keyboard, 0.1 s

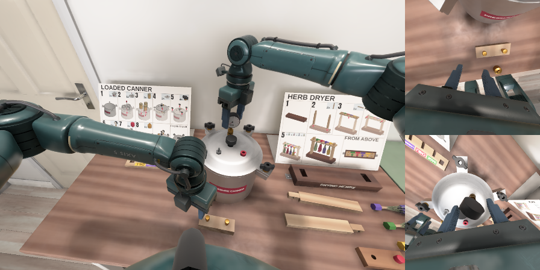R 99 315 441, -1 100 0, 72 1 70, 63. L -26 441 205, 0 100 -1, 86 0 -51, 45. Base. Camera 569, 0 65 76, 100 0 0

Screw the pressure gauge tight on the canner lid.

R> q13
